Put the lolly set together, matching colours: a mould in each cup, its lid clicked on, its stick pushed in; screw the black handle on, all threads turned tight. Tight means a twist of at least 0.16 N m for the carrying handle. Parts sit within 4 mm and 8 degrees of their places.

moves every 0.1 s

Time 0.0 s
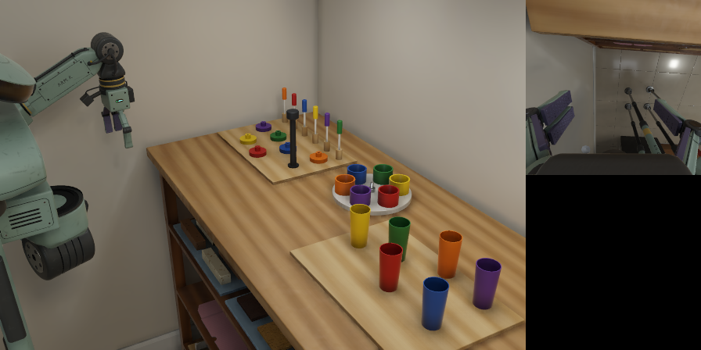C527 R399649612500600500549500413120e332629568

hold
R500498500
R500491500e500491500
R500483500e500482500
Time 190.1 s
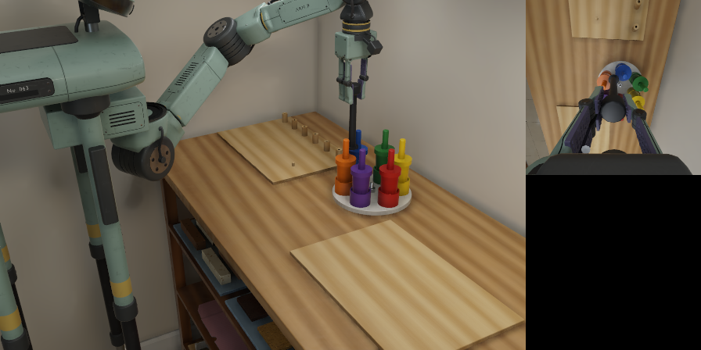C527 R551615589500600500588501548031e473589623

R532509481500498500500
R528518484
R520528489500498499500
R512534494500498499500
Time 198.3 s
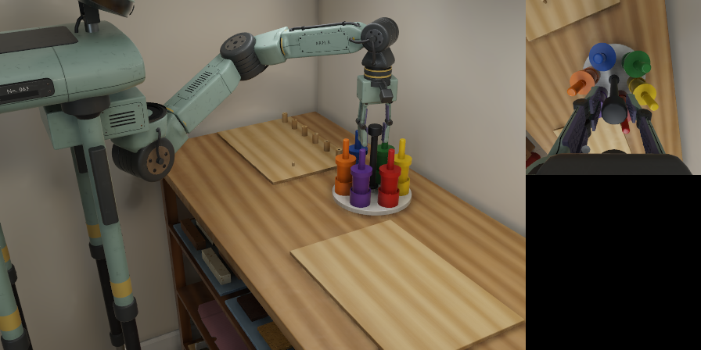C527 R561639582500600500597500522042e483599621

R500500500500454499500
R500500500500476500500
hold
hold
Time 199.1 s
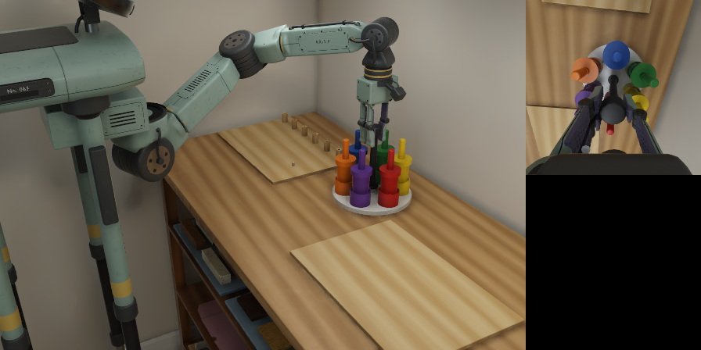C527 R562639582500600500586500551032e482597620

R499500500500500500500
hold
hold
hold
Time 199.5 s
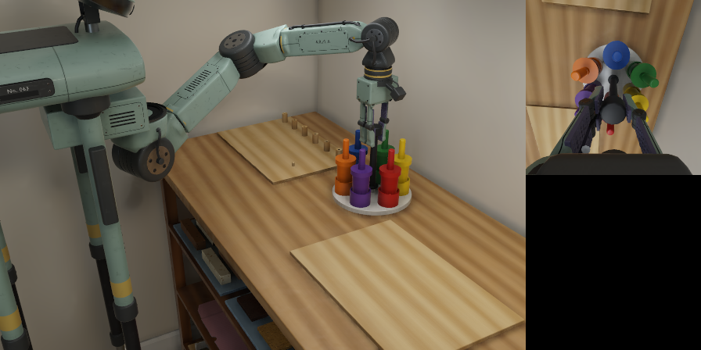C527 R562639582500600500586500551031e482597620

hold
hold
R499500499500523500500e500503502
R499500500500546500500
R499500500500558500500e504511504
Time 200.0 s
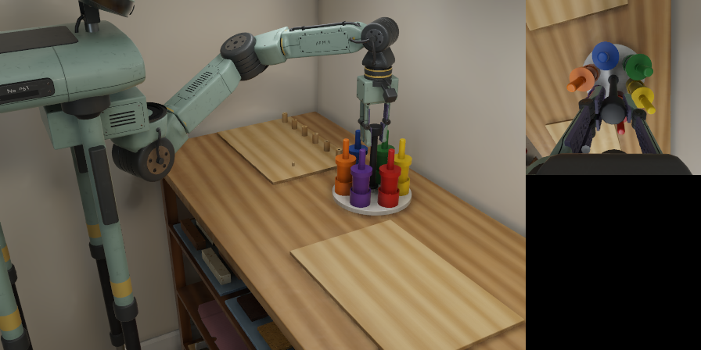C527 R562639582500600500599500514031e483599621

R499500500500559500500
R499500499500560500500e504511503
R499500500500559500500
R499500500500560500500e504511503
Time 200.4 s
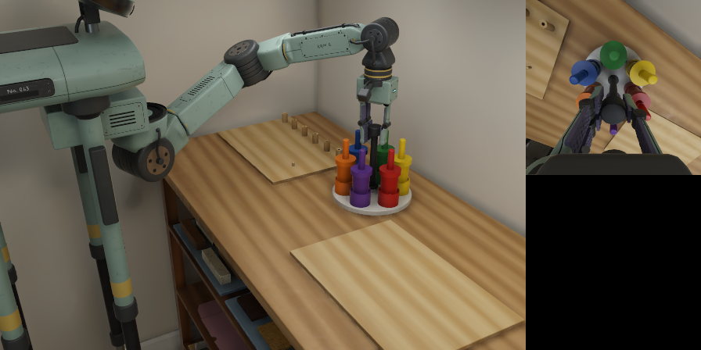C527 R562639582500600500576500435031e485603622

R499500500500560500500
R498500500500558500500e504509502
R498500500500559500500
R498500500500560500500e503509502
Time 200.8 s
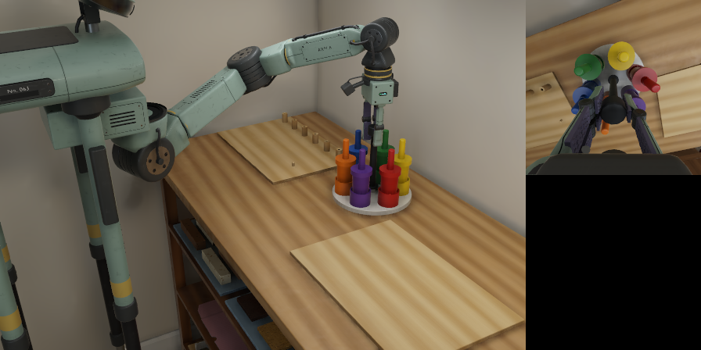C527 R562639582500600500504500400031e486608623

R499500500500561500500
R499500500500560500500e502504500
R499500500500559500500e498495500
R498500500500560500500
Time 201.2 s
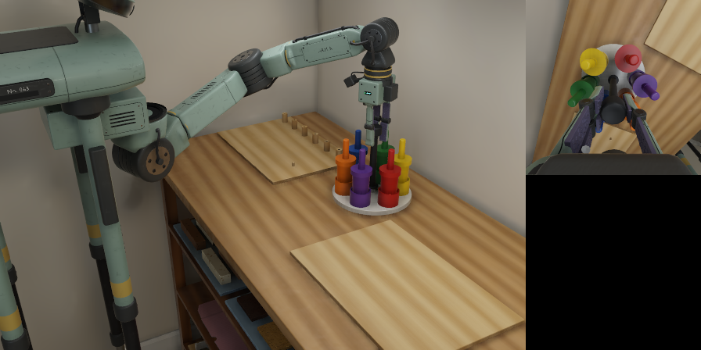C527 R562639582500600500429500430031e487609623

R498500500500560500500e501503501
R499499500501560500500e500498499
R499499500501559500500e498495499
R499499500500560500500e500499500
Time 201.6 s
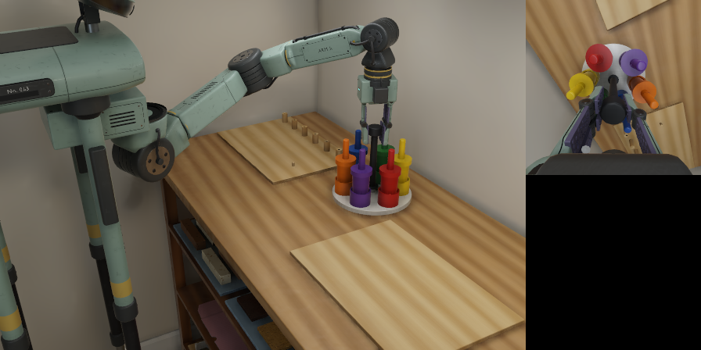C527 R562640582500600500400500506031e487609623

R499499500500560500500
R499499500500559500500e500500500
R499499500500559500500e498495500
R499499500500558500500
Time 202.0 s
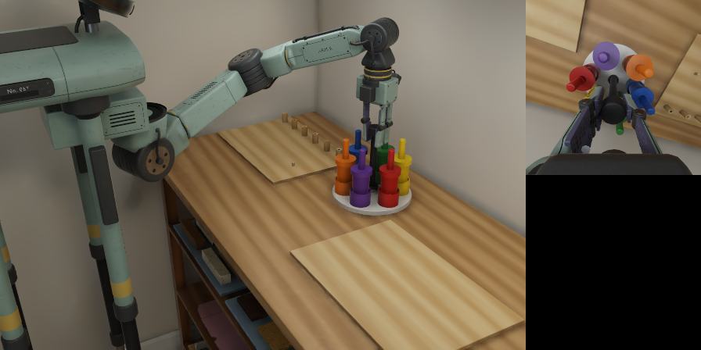C527 R562640582500600500437500578031e487609623

R499499500500559500500e503505500
R499499500500560500500
R499499500500554500500e502505500
R499499500500535500500
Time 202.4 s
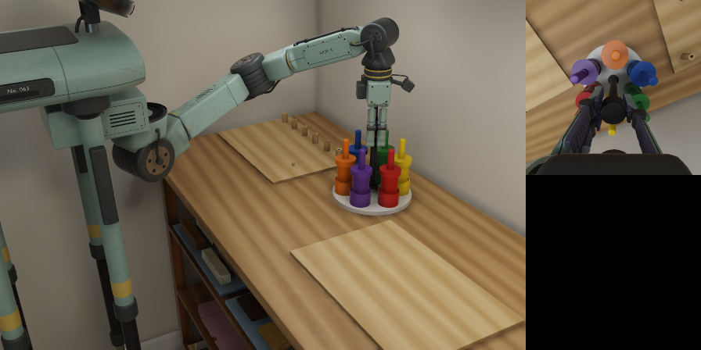C527 R562640582500600500511500599031e488612623

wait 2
R499499500500500500500
hold
R499499500500500500511
hold
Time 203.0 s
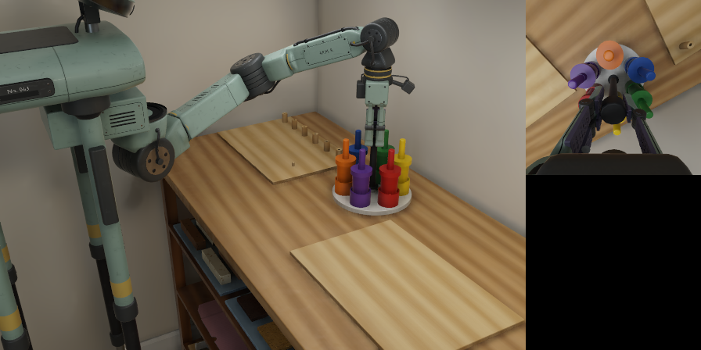C527 R562640582500600500517500598031e488612623

hold
hold
R500500500500495500500e499496500
R500500500500476500500e494485499
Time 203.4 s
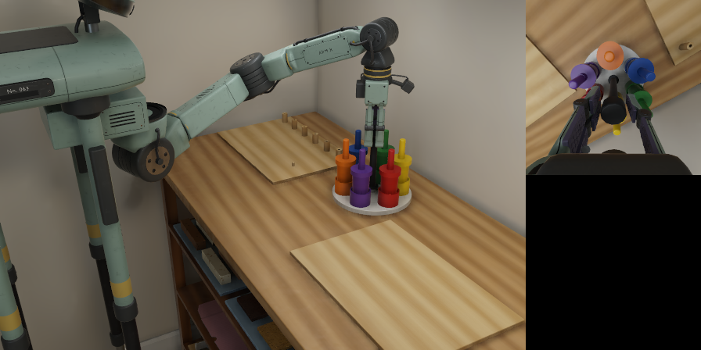C527 R561639582500600500515500599042e488611623

R500500500500456500500e493481498
R500500500500444500500
R500500500500442500500e495490499
R500500500500441500500
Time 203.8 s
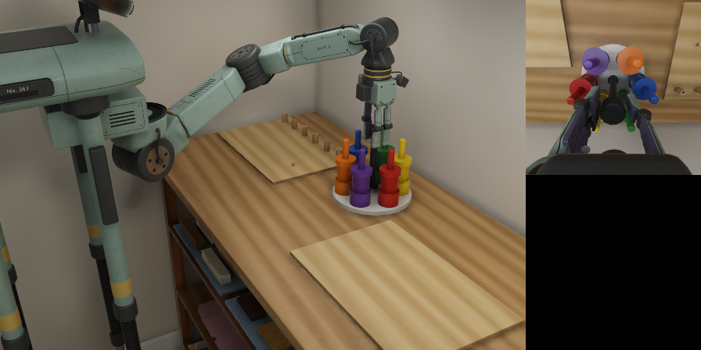C527 R561640582500600500448500585042e485606623

R500499500500440500500
R500500500500441500500
R501500500500441500500e496491498
R500500500500441500500
